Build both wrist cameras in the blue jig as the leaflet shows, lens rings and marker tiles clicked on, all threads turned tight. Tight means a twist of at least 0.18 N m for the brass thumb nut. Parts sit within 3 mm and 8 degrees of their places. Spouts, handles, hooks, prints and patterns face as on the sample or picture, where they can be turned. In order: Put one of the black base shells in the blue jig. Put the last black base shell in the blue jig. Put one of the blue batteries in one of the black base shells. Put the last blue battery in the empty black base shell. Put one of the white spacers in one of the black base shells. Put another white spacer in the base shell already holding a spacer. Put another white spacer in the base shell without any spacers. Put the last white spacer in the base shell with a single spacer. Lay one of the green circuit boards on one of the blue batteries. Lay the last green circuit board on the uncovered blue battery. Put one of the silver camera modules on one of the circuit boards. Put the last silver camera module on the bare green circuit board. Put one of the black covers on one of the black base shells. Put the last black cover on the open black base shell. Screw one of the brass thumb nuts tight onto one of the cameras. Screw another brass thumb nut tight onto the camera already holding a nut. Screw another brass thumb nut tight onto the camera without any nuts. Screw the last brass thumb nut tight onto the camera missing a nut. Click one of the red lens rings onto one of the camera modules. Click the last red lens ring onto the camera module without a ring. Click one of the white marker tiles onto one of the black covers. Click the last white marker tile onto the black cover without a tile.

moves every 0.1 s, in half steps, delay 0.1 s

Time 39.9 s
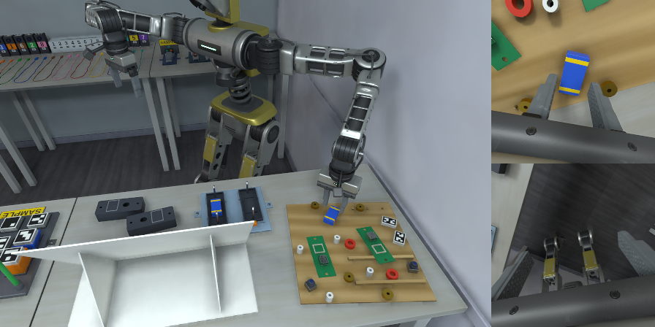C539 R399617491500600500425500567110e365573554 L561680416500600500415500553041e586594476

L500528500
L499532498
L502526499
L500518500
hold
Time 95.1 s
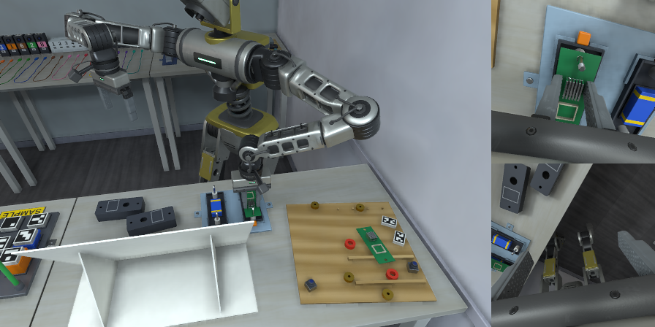C539 R404617455500600500420500560110e365573515 L499683423500600499401500485029e566602417

L500488500
L502472499
L507450496
L519434493
L551442486497498499500
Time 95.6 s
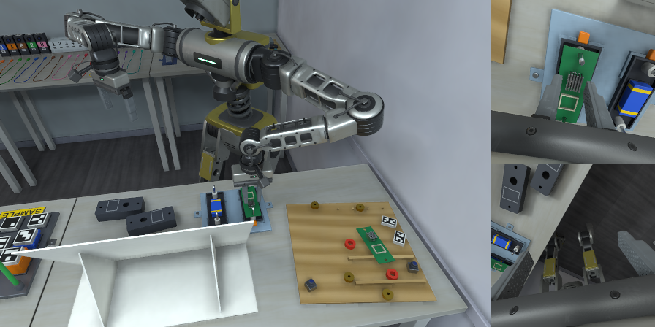C539 R404617455500600500420500560110e365573515 L500675422500600500401500485029e568600419

L580460476
L603484469e577478600
L614502463497498499500e568482609
L620512462
L622512462496498497500
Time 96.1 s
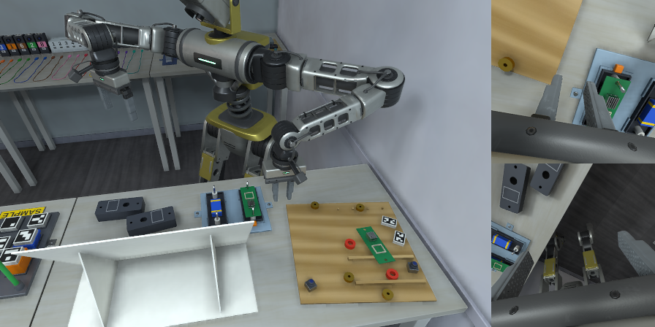C539 R404617455500600500420500560110e365573515 L525669415500600497401500483029e586594442

L620512462496498497500
L620512462495498498500e515488566
L620514462e512494555
L620512462497500499500e507500541
L617512462496500497500
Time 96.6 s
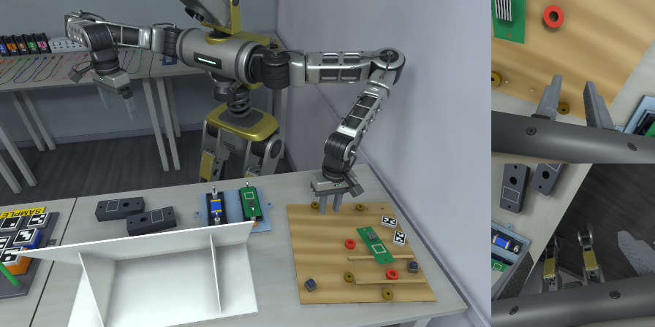C539 R404617455500600500420500560110e365573515 L557672405501600494402500482029e593589462

L614514463496498497500
L597518471497498499500
L576520478497500499500
L544520485497500499500
L519518493
